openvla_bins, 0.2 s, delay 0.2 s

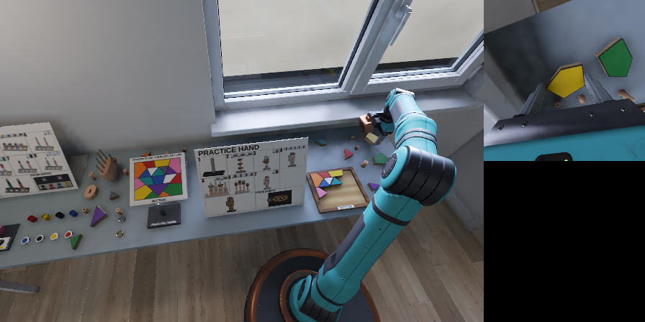R 653 -123 1124, -1 58 82, 10 81 -57, 74. Camera 898, 1 -58 -82

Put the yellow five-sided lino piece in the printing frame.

119 134 119 127 135 139 164
